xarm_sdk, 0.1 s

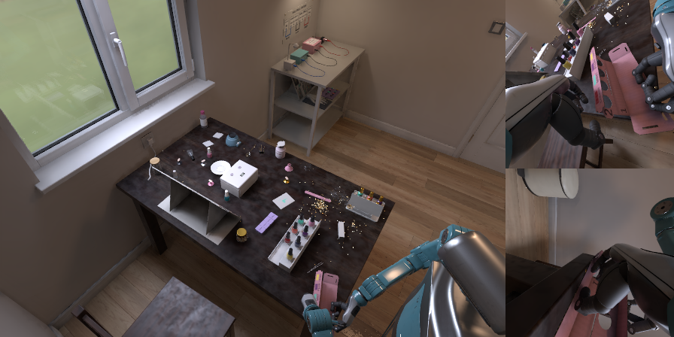R 369 -5 753, 76 14 -63, -18 98 0, 22, tips 17 21 106, 17 73 108, 6 43 74. L 448 51 825, -3 5 -100, -54 84 6, 25, tips 16 -19 106, 16 -75 108, 6 -44 74. Base. Camera 454 541 2058, 31 -64 -71, -90 -44 0
right.set_servo_cartesian([368.9, -5.3, 752.9, -179.7, 50.9, -169.6])
right.set_gripper_position(192)
right.move_thumb(16.6, 21.4, 105.8)
right.move_index(16.6, 72.6, 107.5)
right.move_middle(6.2, 43.5, 74.0)
left.set_servo_cartesian([447.8, 51.3, 825.2, 176.7, 0.0, -147.3])
left.set_gripper_position(225)
left.move_thumb(16.0, -18.8, 106.1)
left.move_index(16.2, -74.7, 108.0)
left.move_middle(6.3, -43.7, 74.0)
base.move(0.0, 0.0, 0.0)

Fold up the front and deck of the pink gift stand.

right.set_servo_cartesian([367.5, -7.3, 741.7, -179.6, 50.1, -169.7])
right.set_gripper_position(209)
right.move_thumb(25.6, 19.6, 107.8)
right.move_index(16.6, 74.5, 108.6)
right.move_middle(6.2, 43.4, 74.1)
left.set_servo_cartesian([446.7, 51.1, 841.2, 175.7, 0.1, -147.3])
left.set_gripper_position(224)
left.move_thumb(15.9, -18.8, 106.1)
left.move_index(16.0, -74.8, 107.9)
left.move_middle(6.3, -43.8, 74.0)
base.move(0.0, -0.2, 0.0)
